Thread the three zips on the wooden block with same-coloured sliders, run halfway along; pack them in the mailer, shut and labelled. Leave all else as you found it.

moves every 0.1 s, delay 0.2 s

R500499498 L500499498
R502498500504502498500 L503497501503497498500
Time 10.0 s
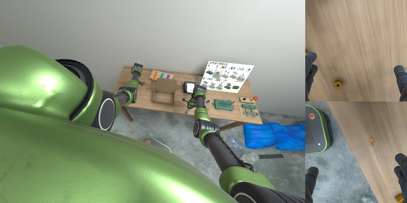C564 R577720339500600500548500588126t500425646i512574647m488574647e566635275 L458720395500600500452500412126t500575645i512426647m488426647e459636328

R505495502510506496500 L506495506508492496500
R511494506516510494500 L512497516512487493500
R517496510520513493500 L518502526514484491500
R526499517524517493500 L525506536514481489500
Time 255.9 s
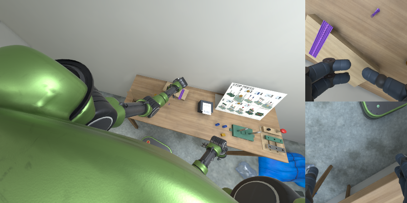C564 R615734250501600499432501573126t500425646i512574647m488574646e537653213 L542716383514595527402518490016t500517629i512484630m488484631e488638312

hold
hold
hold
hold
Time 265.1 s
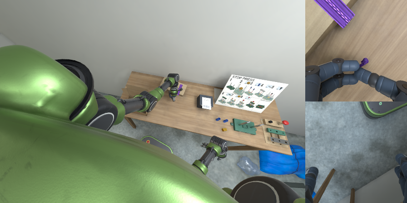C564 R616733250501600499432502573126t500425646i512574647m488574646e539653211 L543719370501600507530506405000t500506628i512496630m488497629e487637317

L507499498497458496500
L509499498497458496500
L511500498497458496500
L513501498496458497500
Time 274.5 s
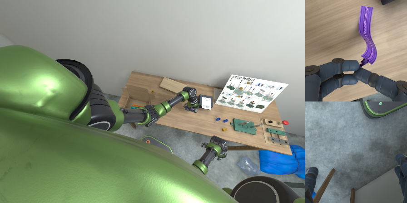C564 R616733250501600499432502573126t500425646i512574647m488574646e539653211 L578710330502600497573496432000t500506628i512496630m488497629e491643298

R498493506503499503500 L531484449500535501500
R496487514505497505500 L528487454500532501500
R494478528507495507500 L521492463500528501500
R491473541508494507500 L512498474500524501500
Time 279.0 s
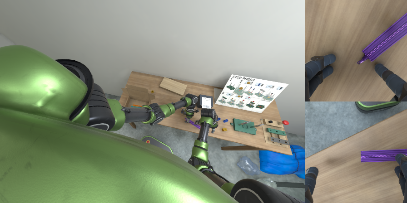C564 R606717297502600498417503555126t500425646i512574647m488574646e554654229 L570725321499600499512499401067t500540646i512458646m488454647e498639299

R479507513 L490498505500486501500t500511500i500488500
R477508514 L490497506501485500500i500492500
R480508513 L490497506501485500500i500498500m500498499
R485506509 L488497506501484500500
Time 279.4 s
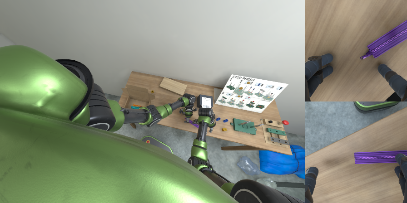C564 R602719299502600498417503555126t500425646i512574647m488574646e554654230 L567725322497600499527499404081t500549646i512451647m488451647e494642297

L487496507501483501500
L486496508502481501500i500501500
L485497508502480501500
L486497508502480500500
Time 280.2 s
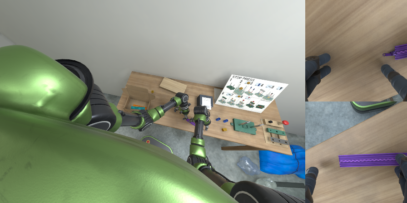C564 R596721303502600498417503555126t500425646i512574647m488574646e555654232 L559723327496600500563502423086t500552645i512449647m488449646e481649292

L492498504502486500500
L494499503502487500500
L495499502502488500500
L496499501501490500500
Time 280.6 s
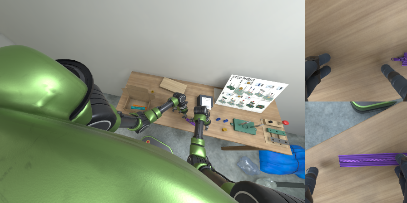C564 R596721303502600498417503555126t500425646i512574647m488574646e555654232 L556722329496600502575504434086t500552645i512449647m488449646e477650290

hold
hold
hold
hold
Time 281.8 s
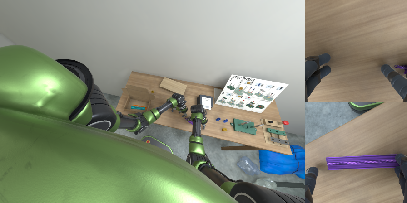C564 R592724306502600498417503556126t500425646i512574647m488574646e555653234 L556724330496600502583505444086t500552645i512449647m488449646e475651288

R499505499 L500503499
R500505499 L500502499
R500505499 L501501499
R500505499 L501501498
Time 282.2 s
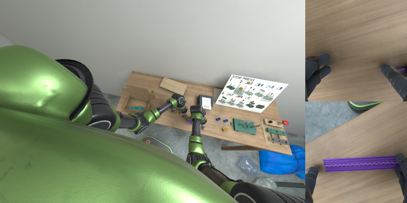C564 R592725307502600498417503556126t500425646i512574646m488574646e555653235 L556725330496600502583505444086t500552645i512449647m488449646e475651289

R499505499
Rm500499501
hold
Ri500498501m500498501
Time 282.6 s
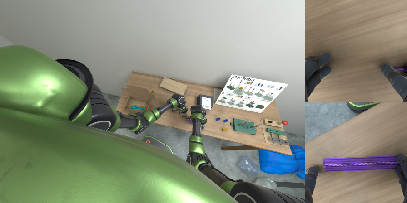C564 R592726307501600499417501556126t500425646i512575646m488575646e555653236 L557725330496600503583505444086t500552645i512449647m488449646e476651289

hold
Rm500497501
L500500499t500501500
Ri500497501 L502501498501501500500
Rm500497501 L504501497
L505501497
Ri500497502m500497501 L506501496
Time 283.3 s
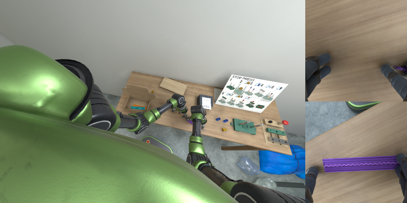C564 R592726307500600500417500556126t500425646i512575646m488575646e555653235 L557725330496600503583505444086t500552645i512449647m488449646e476651289

L506501496500500501500
Rm500496501 L506501495
L505501495
L505501495t500502501
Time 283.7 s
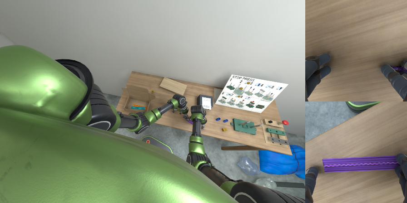C564 R592726307500600500417500556126t500425646i512575646m488575646e555653235 L559725329496600503582505443085t500551645i512449647m488449646e477650289

Ri500497501 L506501495t500503501
L506501495t500505500
Ri500497501m500498501 L506502495
L505502496t500507499
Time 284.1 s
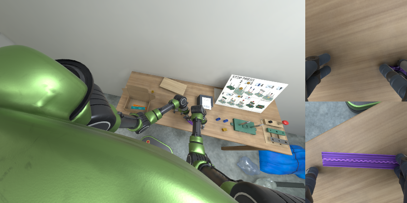C564 R592726307500600500417500556126t500425646i512574647m488573646e555653235 L561725328496600503582505443083t500549646i512449647m488449646e478650290

Rm500499501 Lt500508499
L501501499t500508499
L497501501t500508500
Rm500499501 L495501503
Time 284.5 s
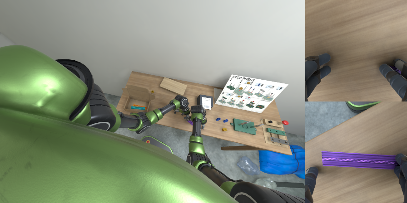C564 R592726307500600500417500556126t500425646i512574647m488573647e555653235 L562725327496600503582504443084t500550646i512449647m488449646e479650290

L494500503t500506500
R499501498 L495500502
R500497498
R504495495 Lt500500499
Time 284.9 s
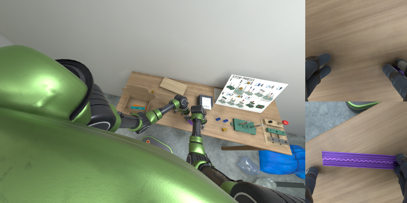C564 R592726307500600500417500556126t500425646i512574646m488573647e555653235 L561725328496600503582505443090t500556646i512449647m488449646e478650290

R513495489i500497501 L499500500t500498500
R516497487 Lt500497500
R512500491i500501500m500501500 Lt500496500
R505503496i500502499m500501499 Lt500495500
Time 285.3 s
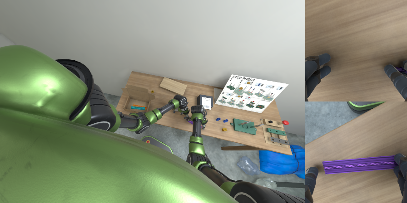C564 R593725305501600499417502556126t500425646i512572647m488573647e555653234 L560725328496600503582505443091t500557645i512449647m488449646e478650289

R501505499i500503499m500501499
R500505500 Lt500496500
R499505499 Lt500497501
R499505499
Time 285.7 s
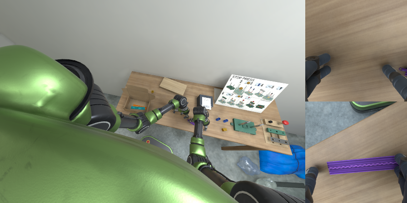C564 R596725303502600498417502556126t500425646i512573647m488574647e555653233 L560725328496600503582505443088t500554645i512449647m488449646e478650289

R499505499 Lt500498501
hold
hold
Ri500498501m500498501
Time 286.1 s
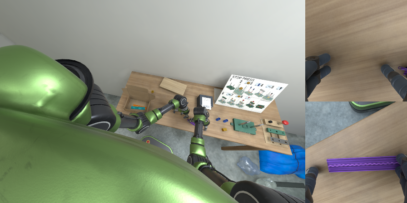C564 R597726304501600499417501556126t500425646i512575646m488575646e555654233 L560725328496600503582505443086t500552646i512449647m488449646e478650290

Lt500499500
hold
Rm500497502 L501501499
Ri500497501 L503501498
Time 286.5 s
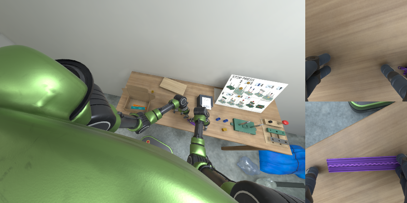C564 R597726304500600500417500556126t500425646i512575646m488575646e555653233 L560725328496600503582505443086t500552646i512449647m488449646e478650290

L505501497
L506501497t500501500
Ri500497501m500497501 L506501496
Rm500496501 L505501496t500502500
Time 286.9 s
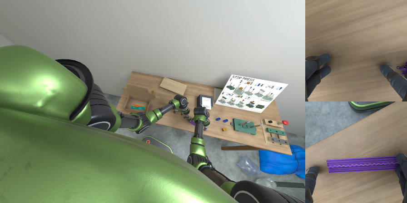C564 R597726304500600500417500556126t500425646i512575646m488575646e555654233 L561725328496600503582505443084t500550646i512449647m488449646e479650290

L505501495t500503500
L505501495
L505501495t500504500
Ri500497502m500496502 L505501495
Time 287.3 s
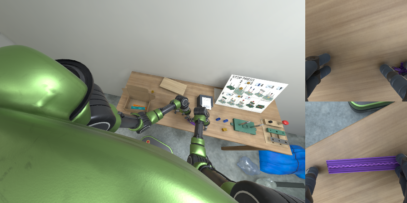C564 R597726304500600500417500556126t500425646i512574646m488575646e555654233 L563725327496600503582505443084t500550646i512449647m488449646e480650290

L505501495
L505501495
L505501495
L506501495t500503500
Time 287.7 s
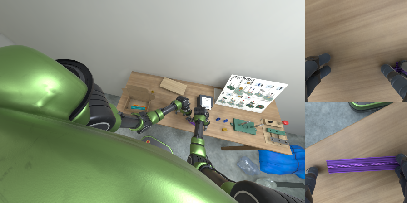C564 R597726304500600500417500556126t500425646i512574646m488575646e555654233 L565725326496600503582505443086t500552646i512449647m488449646e481649290

Ri500497501 L506501495
Rm500496502 L506501495t500505499
hold
Lt500506499
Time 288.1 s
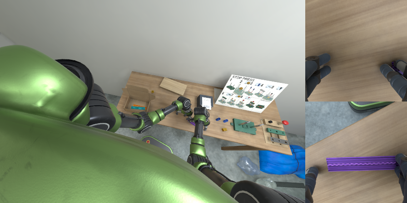C564 R597726304500600500417500556126t500425646i512574647m488574647e556654233 L567725324496600503582505443084t500550646i512449647m488449646e482649290

Rm500495501 L498501500
L495501502
L493500504
R499503499m500495502 L493500504
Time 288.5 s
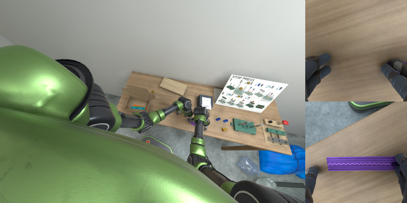C564 R597726304500600500417500556126t500425646i512574647m488574647e555654233 L567725324496600503582505443086t500552645i512449647m488449646e482649290

R499500498 L494498503
R499495498i500496501 L495497503t500499501
R502491496 L494494504t500497501
R506488494i500497501 L492492504t500496501
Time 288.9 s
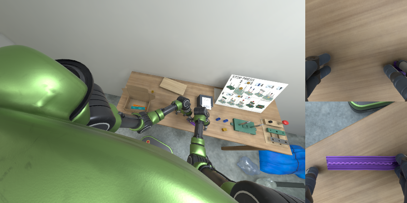C564 R596726304500600500417500556126t500425646i512574647m488574646e555654233 L565725325496600503582505443090t500556645i512449647m488449646e481649290

R513486489i500501500m500501500 L490492505t500497500
R518486486i500503499m500503499 L490493505
R516490488m500504499 L493495504
hold
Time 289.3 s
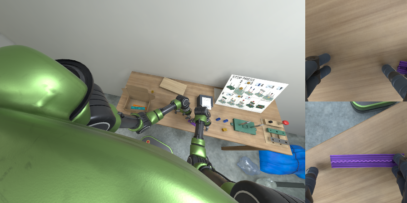C564 R598722302502600498417502556126t500425646i512571647m488570648e555654231 L563723326496600503582505443087t500553646i512449647m488449646e479650289

hold
hold
hold
hold
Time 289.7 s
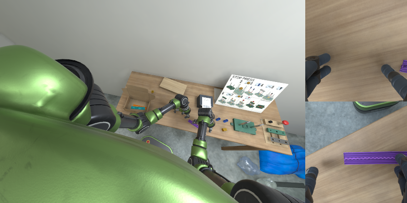C564 R602720299502600498417503556126t500425646i512574647m488574647e555654230 L561722327496600503582505443086t500552645i512449647m488449646e478650289

R502498496504507498500t500509500i500491500m500491500 L495498502500508500500t500508500i500492500m500492500
R504497493508513495500t500512500i500488500m500488500 L492497504500517500500t500517500i500484500m500483500
R505496491511520494500t500511500i500488500 L491497506500524500500t500519501i500483501m500482501
R504497491512523494500t500510499i500489499m500491499 L493498506499528500500i500487500
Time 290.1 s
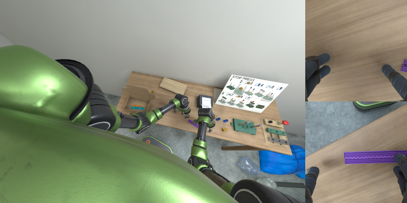C564 R603720299503600500419502559123t500429646i512569647m488569648e555654230 L560722328496600503580505440093t500556646i512445647m488446646e478650289

R502497493514528496500t500511500i500489500m500490500 L498499506499533500500t500509500i500491500m500491500
R499497494515533497500t500510500i500495500m500490500 L503500507499537501500t500504499i500495499
R497497494515537499500t500504500i500495500m500496500 L508499509499541501500
R495497495515539500500t500503500i500497500m500496500 L510498510499543501500
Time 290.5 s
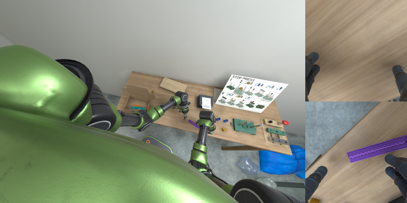C564 R604719297510599511435498576099t500441646i512556646m488558647e553654225 L559721330497600504560505420126t500573646i512429647m488429647e481649292

R494498495515539502500m500499500 L510497510499544501500
R493497496516539504500t500508500i500494500m500495500 L508497509499544501500
R493497496515539506500t500502500i500498500m500499500 L506498508498544502500
R492496496515540508500t500508500i500493500m500493500 L504499506498544502500
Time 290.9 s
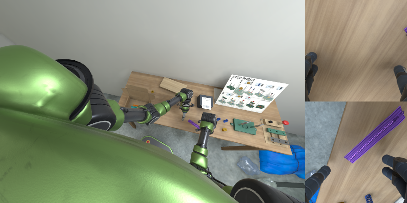C564 R603718295519595523479481596088t500447646i512552647m488552647e551654222 L562721334498600505509505400126t500575645i512426646m488426647e492642300

R493496496514540509500t500497500i500502500m500501500 L502499505499544502500
R493496496513540510500 L500500504499544501500
R494496496513539511500 L498500503499544501500
R495496497512539512500 L496501501499544501500
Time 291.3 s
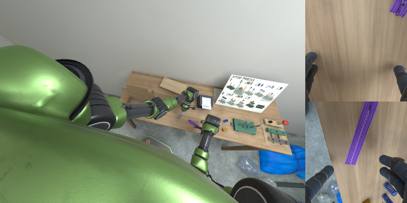C564 R601717294524592530526464590080t500451646i512548647m488549647e550654219 L564721336498600504458503409126t500575645i512426646m488426647e503633306

R496496498511539513500 L494501500499544502500
R498497499510539514500 L492502498499544502500
R499498499509539515500 L491503497499544502500
R500499500507540515500 L490504496499544501500
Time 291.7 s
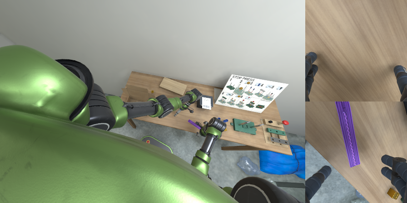C564 R600716294525592531567460563086t500448646i512551647m488551647e548654216 L563722337499600503419501441126t500575645i512426646m488426647e510629306

R501500501505540516500 L489504495499544501500
R502501502504540516500 L488505494499544501500
R502503504502539516500 L488505493499543501500
R503504505499539516500 L489505492499542501500
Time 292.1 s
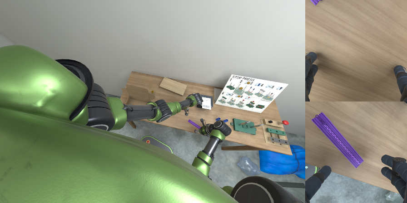C564 R600716294522594527593471522086t500448646i512551647m488551647e547654217 L560723336499600503401499489126t500575645i512426646m488426647e508632301

R502505508496539516500 L491504492499538501500
R502506508494537515500 L493503493499534501500
R500505508493533513500 L496502493499529501500
R499504508492529511500 L498502494499525500500
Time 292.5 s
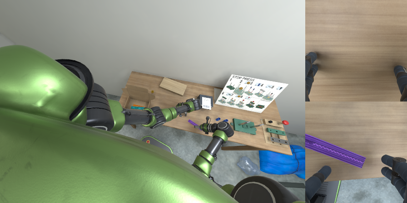C564 R601717295516597519598487483086t500448646i512551647m488551647e550654219 L557725334499600502405498531126t500575645i512426646m488426647e500640294

R496503507491525510500 L499501496500517500500
R495501507491521509500
R495500505493514506500
L499500499
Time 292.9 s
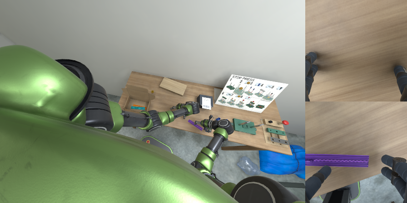C564 R601719298505600504585498447086t500448646i512551647m488551647e553654223 L556726332499600501419498559126t500575645i512426646m488426647e495643290

hold
hold
Li500500501
hold
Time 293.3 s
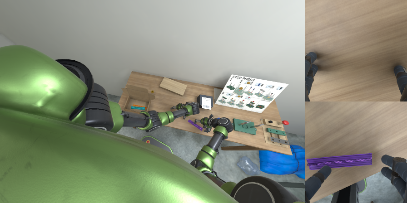C564 R600719299501600499580498440086t500448646i512551647m488551647e555654225 L556726332499600501420498560126t500575645i512426646m488426647e495644290

hold
Li500500499
Lt500505498i500496498m500495498
Lt500514492i500486492m500486492
Lt500523486i500477486m500477486
Lt500523484i500476484m500476484
Lt500517487
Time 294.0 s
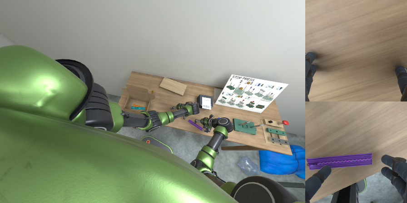C564 R600719299501600499580498440086t500448646i512551647m488551647e555654225 L556726332499600501420498560126t500579643i512422645m488422645e495644290

Lm500491493
hold
Lt500501499
R498500500 L500500499i500499499m500499499
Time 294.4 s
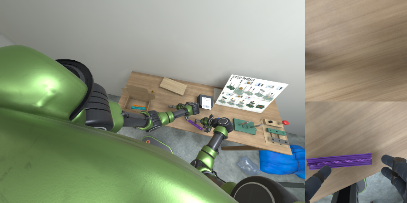C564 R600719299501600499580498440086t500448646i512551647m488551647e555654225 L556726332498600501420498560126t500602628i512399630m488399630e495644290

R494502503 L506502495
R490505507 L512505490
R486507510 L512507490
R485507511 L507507494
